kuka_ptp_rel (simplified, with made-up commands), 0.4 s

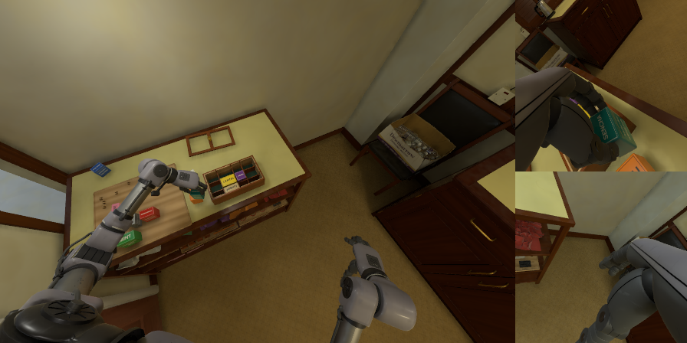R joints -18 0 137 0 -82 0, 350 -270 1103, 0 0 -100, 100 0 0, 96, tips 15 -12 123, 26 105 124, 5 106 125, -16 106 122, -40 102 103. L joints -2 42 98 76 -79 -66, 403 394 1027, 0 0 -100, -35 94 0, 45, tips 14 -17 124, 23 -77 126, 5 -77 125, -12 -43 56, -28 -40 51. Torso joints 688. Base. Camera 221 22 1783, 44 16 -88, 34 -94 0

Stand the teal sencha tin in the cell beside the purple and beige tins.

R: PTP_REL {A1 0.00, A2 -0.14, A3 -0.01, A4 -0.06, A5 0.01, A6 -0.09}
L: PTP_REL {A1 10.31, A2 -18.80, A3 -3.17, A4 -21.65, A5 -3.65, A6 11.12}
L: GRIP(30.3)
